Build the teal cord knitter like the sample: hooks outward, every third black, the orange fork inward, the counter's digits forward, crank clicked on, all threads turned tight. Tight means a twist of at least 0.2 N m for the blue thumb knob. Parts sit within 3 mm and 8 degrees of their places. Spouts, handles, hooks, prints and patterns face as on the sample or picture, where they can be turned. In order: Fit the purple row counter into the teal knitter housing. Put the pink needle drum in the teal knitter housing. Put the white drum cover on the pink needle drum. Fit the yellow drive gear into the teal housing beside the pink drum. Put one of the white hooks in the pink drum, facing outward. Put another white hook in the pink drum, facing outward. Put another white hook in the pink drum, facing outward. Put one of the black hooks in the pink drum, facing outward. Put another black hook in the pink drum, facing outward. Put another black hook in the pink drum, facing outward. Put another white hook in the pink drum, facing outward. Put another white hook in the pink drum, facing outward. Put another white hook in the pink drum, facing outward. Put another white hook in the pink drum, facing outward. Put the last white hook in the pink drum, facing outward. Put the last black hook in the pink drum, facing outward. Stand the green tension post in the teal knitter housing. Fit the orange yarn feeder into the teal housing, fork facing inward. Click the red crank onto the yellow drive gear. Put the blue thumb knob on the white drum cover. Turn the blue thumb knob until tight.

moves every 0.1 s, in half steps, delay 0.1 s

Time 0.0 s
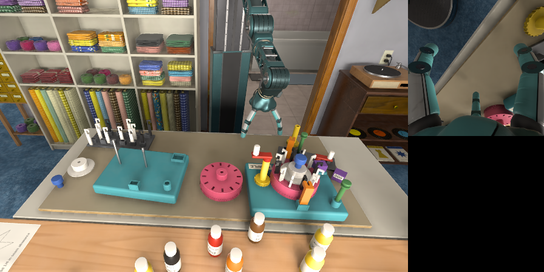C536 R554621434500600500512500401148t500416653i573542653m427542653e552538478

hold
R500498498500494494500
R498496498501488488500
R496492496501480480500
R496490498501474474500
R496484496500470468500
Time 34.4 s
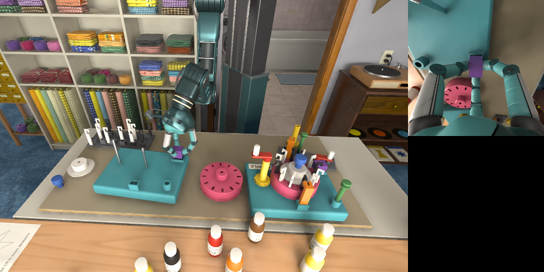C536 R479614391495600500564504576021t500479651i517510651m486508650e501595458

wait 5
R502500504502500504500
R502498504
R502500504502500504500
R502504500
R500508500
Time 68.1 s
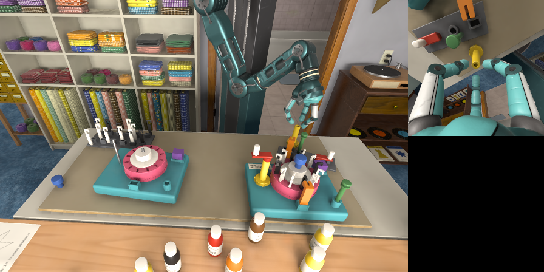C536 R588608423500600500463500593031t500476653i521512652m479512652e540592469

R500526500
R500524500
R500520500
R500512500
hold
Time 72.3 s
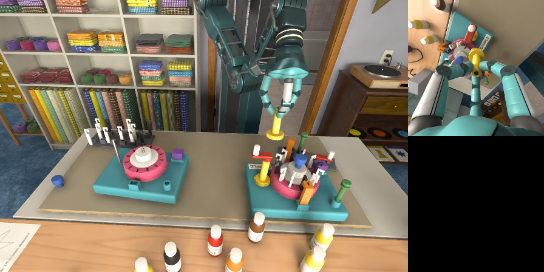C536 R546569376501600490513510599014t500486652i514508652m487508651e535570432

R400486461500526502500
R398488467500526500500
R395488473502526500500
R393490477502526500500
R391492482502526500500
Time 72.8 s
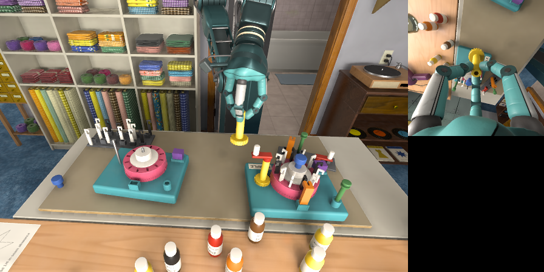C536 R519566367499600491535508593014t500486652i514508652m487508651e521566424

R390492488502526500500
R392492495502526500500
R392494499502526500500
R392494505502526500500i484491491m515492492
R391494509502526500500
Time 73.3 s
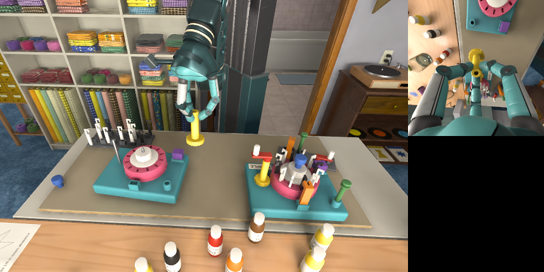C536 R490565365498600494556506582014t500486652i514508652m487508651e505563421

R391496515502526500500
R393498521502526498500
R395500527502526498500
R396502531502526498500
R398502537504526500500
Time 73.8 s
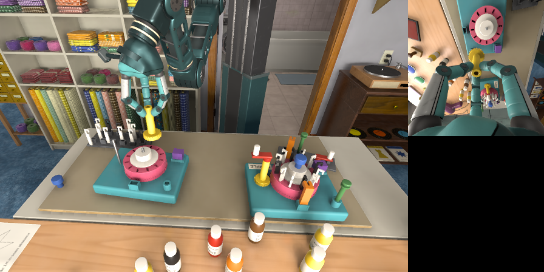C536 R462564370499600497574503567014t500486652i514508652m487508651e488561421

R400504543504526498500
R404508545504526498500
R410512546502524498500
R422514540502520500500
R442520531500516500500
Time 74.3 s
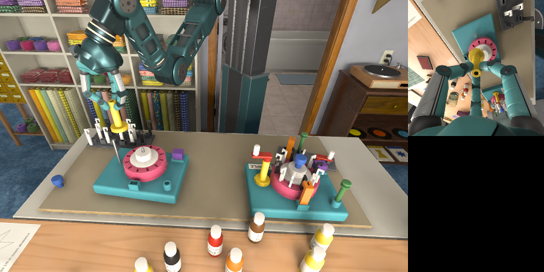C536 R437566382500600500588500548014t500486652i514508652m487508651e473560426

R461528522500510500500
R481540511
R496546504m515493492
R502540500
R502528500
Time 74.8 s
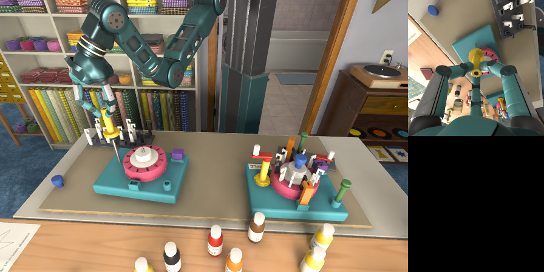C536 R430575386501600500590499543014t500486652i514508652m487508651e469565432

R500514500m515493492
R500504500m515493492
Rm515493492
Rm515493492
Rm515493492
Rm515493492
R500500500500502500500m515493492
R498500500498502498500m515493492
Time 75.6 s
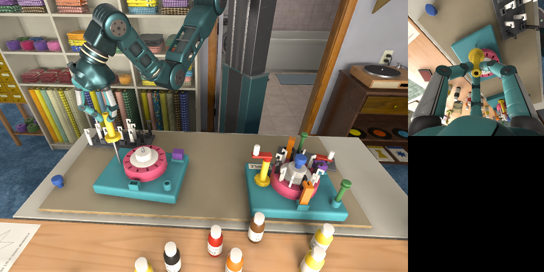C536 R430578385500600500590500543014t500486652i514508652m487508651e470567433

R496502500496504496500m515493492
R496506502m515493492
R498510502m515493492
R500512500498500500500m515493492
R500512500m515493492
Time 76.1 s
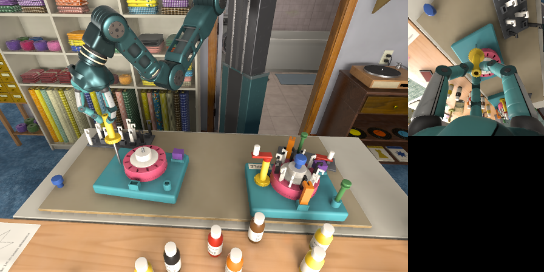C536 R430580385502600498591499541014t500486652i514508652m487508651e470568434

Rm515493492
Rm515493492
Rm515493492
Rm515493492
R500502500m515493492
R502510500m515493492
R502522500m515493492
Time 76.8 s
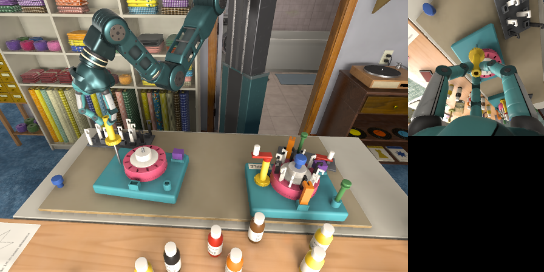C536 R430581385502600497591499541014t500486652i514508652m486508652e470569435

R500534500m515493492
R500542500m515493492
R500552500m515493492
R500554500m515493492
R500548500m515493492
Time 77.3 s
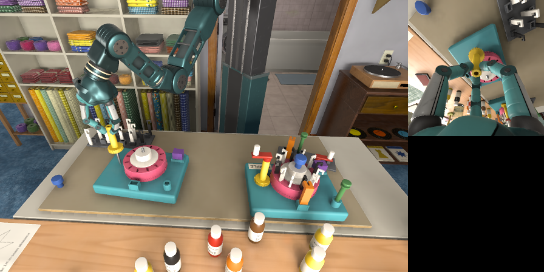C536 R430590385502600497591499541014t500486652i514508652m486508652e472573438

R500540500m515493492
R500534500i484492491m515493492
R500530500i484492491m515493492
R500524500i484492491m515493492
R500520500t500509496i487494494m512495495
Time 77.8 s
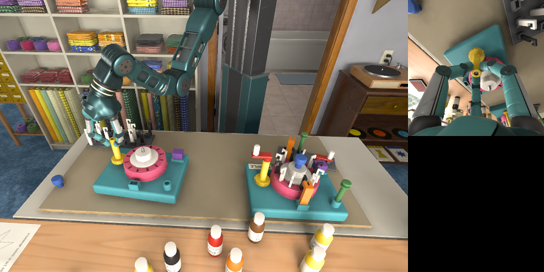C536 R430601385502600497591499541014t500486652i514508652m486508652e474578442

R500512500t500503498i496498498m504498498
Rt500499500i501500500m499500500
R500500500t500499500i501501500
Rt500498500i501501500m499501500
Rt500498500i502501500m498501500
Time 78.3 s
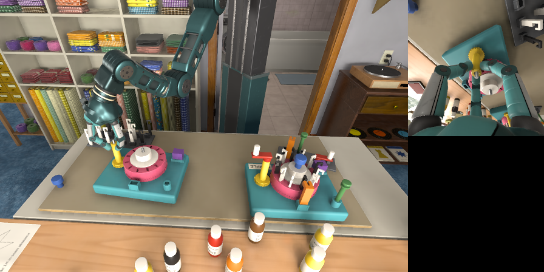C536 R430604385502600497591499541017t500484652i516509652m485509652e475579443

Rt500497499i503502499m497502499
Rt500498500i502501500
Rt500497500m499501500
hold
Rt500498500m499500501
hold
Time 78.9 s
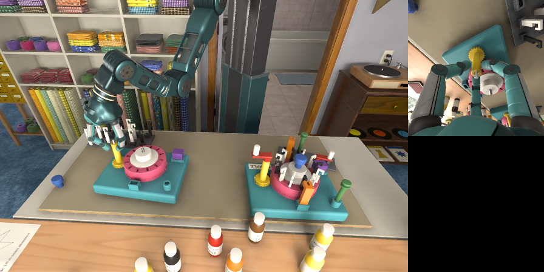C536 R430604385502600497591499541025t500479652i518511652m482510652e475579443

Ri501500500
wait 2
R500484500
R500468502
R496458504
R489458511502504500500t500502500i498499500m502499500
R477464527502510500500t500504500i496498500m504498500
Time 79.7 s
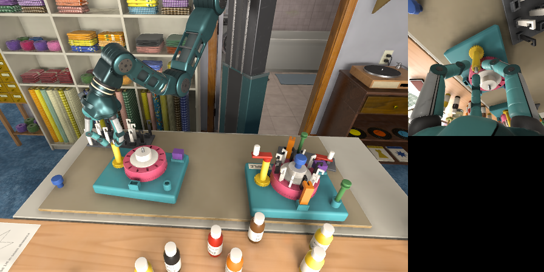C536 R429598386502600497591499541026t500479652i519511652m481511652e474577441

R464474544502516500500
R449486564502522500500t500504500i496498500m504498500
R440494579502526502500t500501500i498499499m503498499
R439506589502530502500t500508497i489494495m511494495
R443514591502530500500t500501500i499499499m502499499
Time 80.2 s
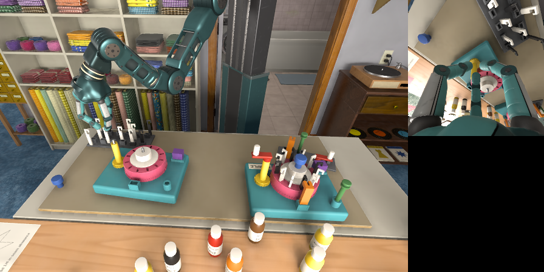C536 R419593399501600498596499526016t500484652i515508652m486508652e468576445

R451524590504528500500t500507497i491495495m509495495
R458532582504526502500t500498502i503502503m496502503
R471542563502520502500t500502499i497498499m503498499
R482546541502514500500t500507497i491495495m510495495
R491542522t500498501i503502502m496502502
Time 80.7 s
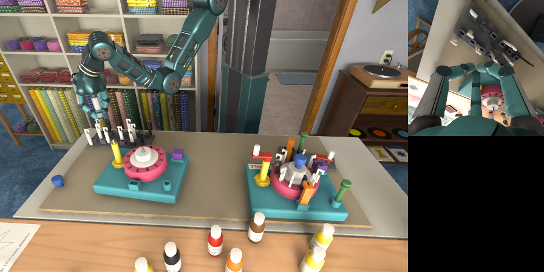C536 R407599420500600500600500503006t500488651i510506650m491505651e464582456

R498534508
R500518500
hold
hold
R500500500
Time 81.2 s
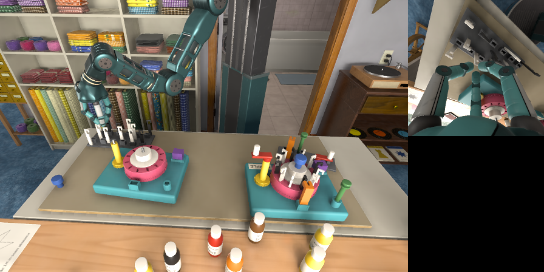C536 R406606423500600501600500500012t500486652i512507652m488507652e466584459

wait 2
R500502500e504496502
Re506490504
Re508484506
Re510482508
Re512478509
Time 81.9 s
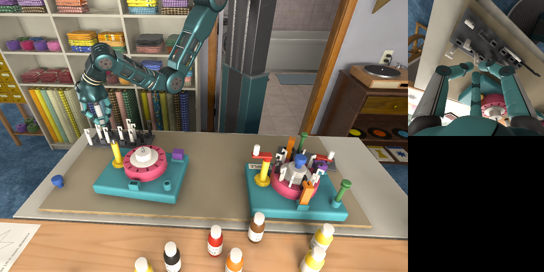C536 R406606423500600501600500500012t500486652i512507652m488507652e467582459

Re511476511
Re511472511
Re513470511
Re513468511
Re512468509
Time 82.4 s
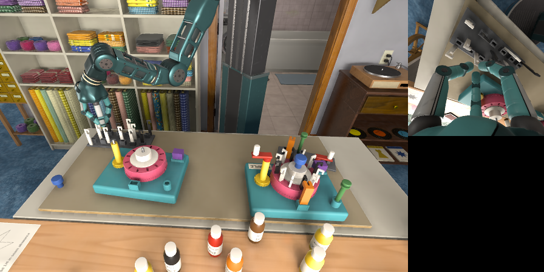C536 R406607423500600501600500500012t500486652i512507652m488507652e470576462

Re512468509
Re510466508
Re510464508
Re510464506
Re508466506
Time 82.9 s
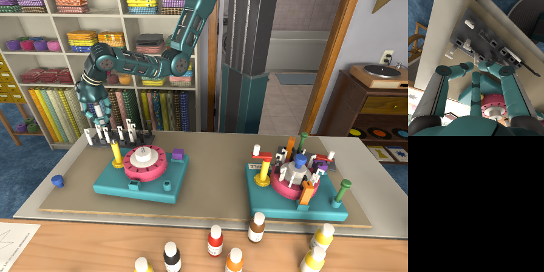C536 R406607423500600501600500500012t500486652i512507652m488507652e472567464

Re506470504
R500498500e506474504
Re504480502
Re504484502
hold
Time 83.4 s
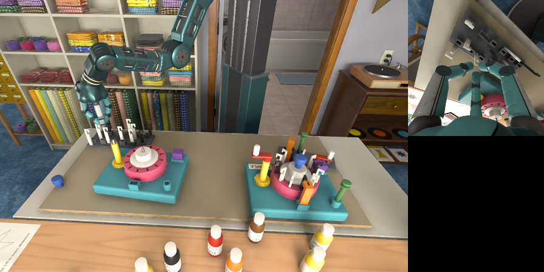C536 R406607423500600501600500500012t500486652i512507652m488507652e473559465

R500498500500502500500
hold
hold
hold
R500508498
R500518498498500502500
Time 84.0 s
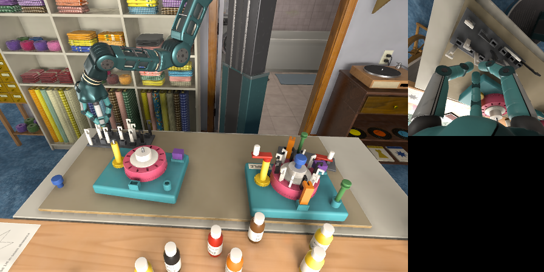C536 R406606423500600501600500499012t500486652i512507652m488507652e473558465

R500526500
R502528502
R500524500
R500520500
hold
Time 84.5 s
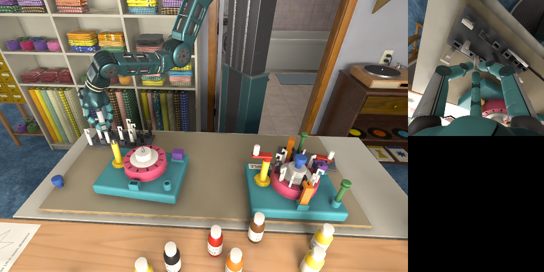C536 R406613423500600500600500499012t500486652i512507652m488507652e474558465

R502504500
R500500500
Rt500504500i496498500m504498500
hold
Rt500504500i496497500m505497500
Rt500504500i495497500m505497500
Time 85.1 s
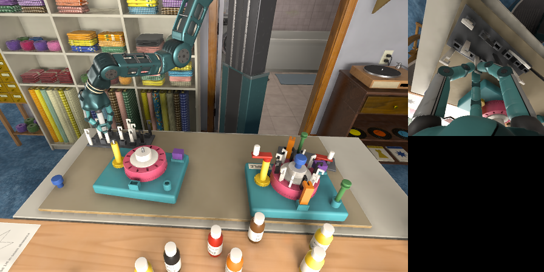C536 R406614423500600500600500499006t500489652i510506653m490506653e474558466

Rt500502501i499500500m501500500
Rt500502498i495497497m504497497
Rm505497496
Rt500502498
Ri496498498m504498498
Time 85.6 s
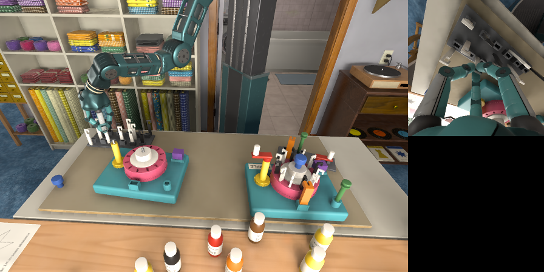C536 R406614423500600500600500499003t500490652i508505653m492505652e474558466

hold
hold
R500484500t500505498i493496496m507496496
R500466500t500508496i490494493m510494493
R500450498m511494493
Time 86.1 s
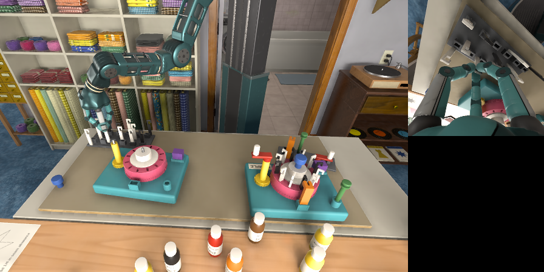C536 R406612423500600500600500499002t500491652i508505652m492505652e474558466

R502442494496504498500i490494494m510494494
R509442480488512495500
R514446461476522491500
R523450437463536484500
R530452423453548478500
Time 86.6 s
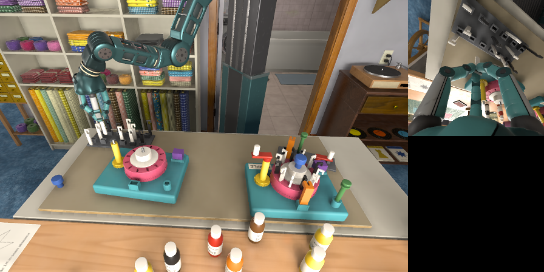C536 R408598417503599487599495488001t500491652i508505652m492504652e473557464

R532452416449558469500
R532452416450564465500
R528452419454568462500
R522452427456570460500
R513452435460572458500
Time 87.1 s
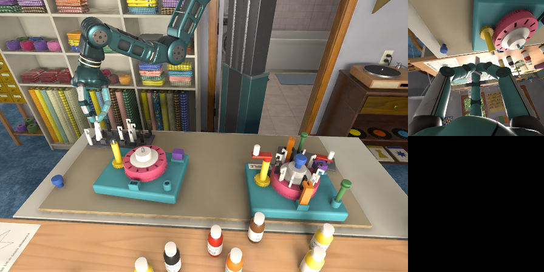C536 R416585394509581443573456448001t500491652i508505652m492504652e470554460

R507456442464574458500
R499458448468574458500
R494462456472576459500
R488466465474574459500
R485470471476572459500
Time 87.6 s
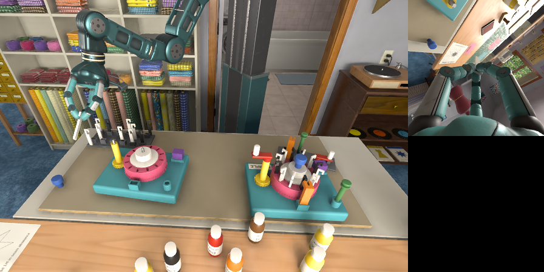C536 R417573379487561421509422438001t500491651i508505652m492504652e469552456

R485478479480568461500
R487484485484562463500
R489488489488552469500
R490492494489542473500
R494494496491536478500
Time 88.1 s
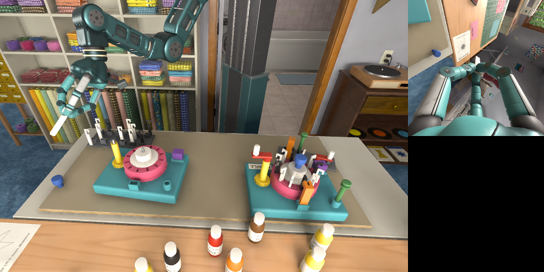C536 R413568375463556426455420461001t500491651i508505652m492504652e468550454

R496496500493534478500
R498498500495532480500
R500502500495530480500
R502502500495530478500
R504502502495532476500
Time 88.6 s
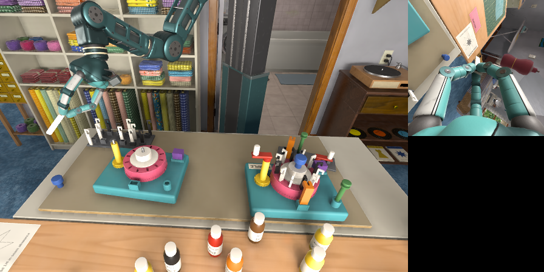C536 R412568375454561435431429483001t500491651i508505652m492504652e468549452

R510504504498538470500
R516508507500546464500
R527514511502554454500
R541522516507560444500
R559526525513564439500
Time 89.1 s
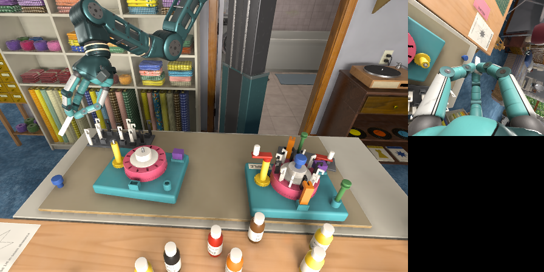C536 R416571377454576455412456516001t500491651i508505652m492504652e468548451

R571528532519562437500
R580526536525556439500
R580524538531548441500
R570522536528536453500
R555524531524526465500
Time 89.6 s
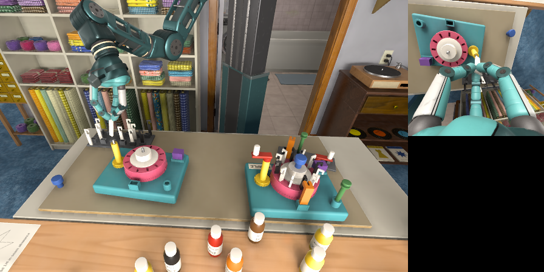C536 R436578387487599490417495556001t500491651i508505652m492504652e468547449

R533536518515516479500
R514548507
R504558502502502498500
R500558500
R500546500
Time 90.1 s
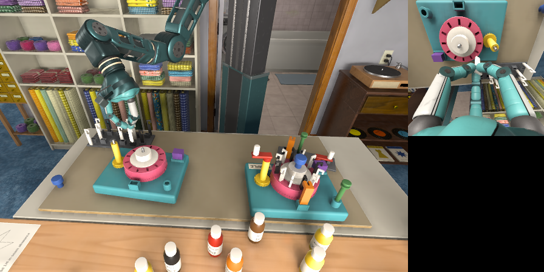C536 R443590390500600500423500564001t500491651i508505652m492504652e470549450

R500530500
R500514500
hold
hold
R498500500498504498500
R498502498496506496500
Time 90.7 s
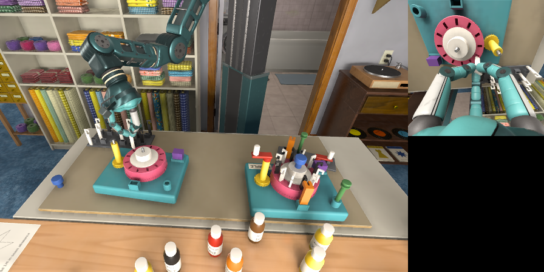C536 R443595390499600500423500564001t500491651i508505652m492504652e471550451

R498508498
R500514500
R500516500
R500514500
R500508500i490493494m509494495
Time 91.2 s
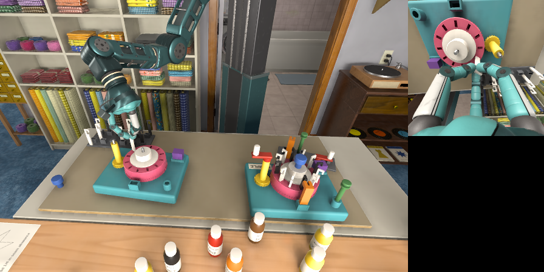C536 R443598390501600498425502566001t500491651i508505652m492504652e471551452

R500504500
hold
hold
R500510500
R500520502500502500500
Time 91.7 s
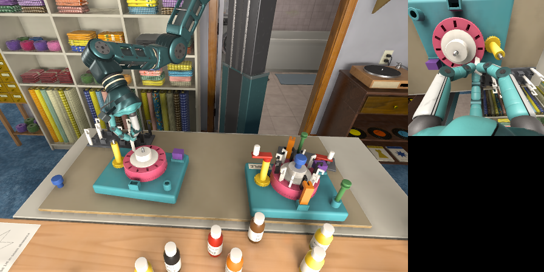C536 R443599390501600498425502566001t500491651i508504652m492505652e471551452

R500524502
R500520502t500506497i493495496m507495496
R500512500t500502499i498498499m502498499
Rt500499500i501500500m499500500
Rt500498500m499501500
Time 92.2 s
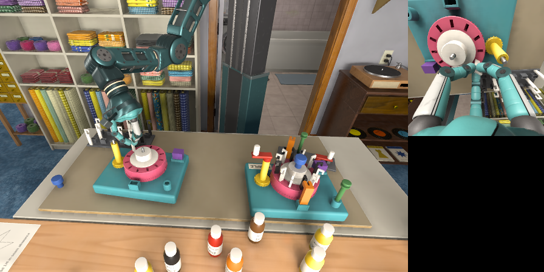C536 R443604390501600498425502566002t500491652i508505652m492505652e472551453

Rt500498500i501501500m498501500
Rt500498500i502501500
Rt500498500m498501500
Ri502501500m498501500
Rt500498500i502501500m498501500
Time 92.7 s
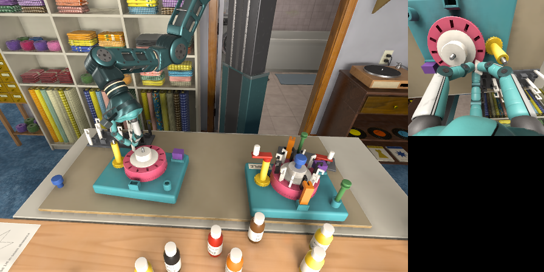C536 R443604390501600498425502566008t500488652i510506652m489506652e472551453

hold
Rt500499501
hold
hold
hold
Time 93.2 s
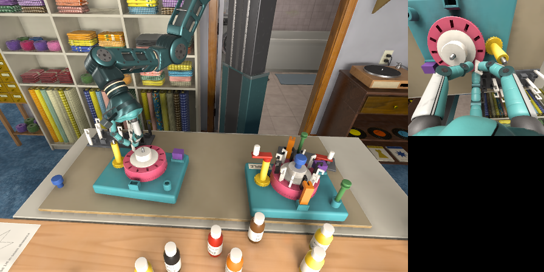C536 R443604390501600498425502566012t500486653i512507652m488507652e472551453

R500486500
R498472502t500499500
R492464508500502500500
R483466517500508500500
R468474532500514500500
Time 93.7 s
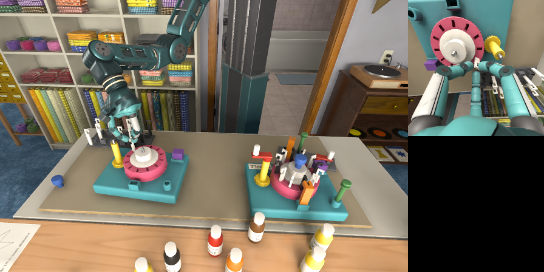C536 R442599390501600498426502567012t500485653i512507652m488507652e471551453

R457484550502520500500
R447492565502528500500
R440498575502532500500
R442508583502532500500
R448514585502532502500
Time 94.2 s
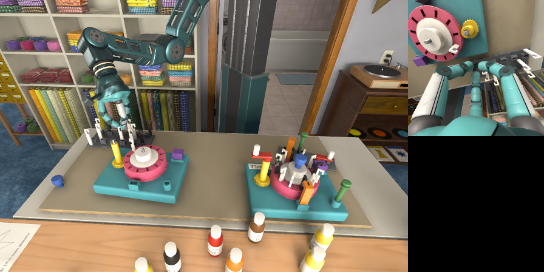C536 R430595404501600499441502580012t500485653i512507652m488507652e468554461

R456524580502530502500
R465530566502526500500
R478536547502518500500
R489538527502512500500
R495534512
